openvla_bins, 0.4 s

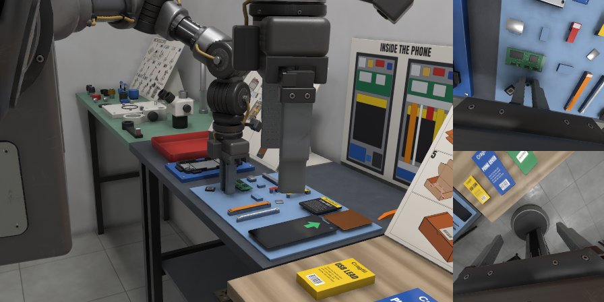R 49 3 409, -1 95 30, 4 30 -95, 110. L 3 82 1019, -1 95 30, 46 28 -84, 15. Base. Camera 1188, 1 -95 -30

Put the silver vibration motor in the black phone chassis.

128 128 128 128 128 128 255 128 128 128 128 128 128 20 128 128 128
